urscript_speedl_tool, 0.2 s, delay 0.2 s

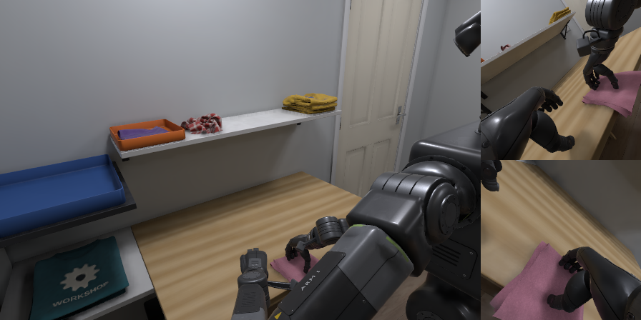R 176 696 772, -2 100 1, -55 -2 84, 63, tips 15 9 124, 21 87 125, 4 86 125, -13 84 122, -28 88 110. L 33 617 647, 3 88 47, -5 47 -88, 65, tips 15 -7 124, 21 -87 126, 4 -86 125, -13 -87 122, -28 -89 109. Base. Camera 1493, -2 35 94, 100 5 0

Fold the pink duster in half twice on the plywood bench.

speedl(in_tool([0.000, 0.000, 0.000, 0.00, 0.00, 0.00]), a=5) # right
rq_move(56) # right
set_thumb([-0.005, -0.006, 0.000]) # right
set_index([0.000, 0.000, 0.000]) # right
set_middle([0.000, 0.000, 0.000]) # right
set_ring([0.000, 0.000, 0.000]) # right
set_little([0.000, 0.000, 0.000]) # right
speedl(in_tool([0.000, 0.000, 0.000, 0.00, 0.00, 0.00]), a=5) # left
rq_move(82) # left
set_thumb([0.000, 0.000, 0.000]) # left
set_index([0.000, 0.000, 0.000]) # left
set_middle([0.000, 0.000, 0.000]) # left
set_ring([0.000, 0.000, 0.000]) # left
set_little([0.000, 0.000, 0.000]) # left
set_base([0.000, 0.000, 0.00])
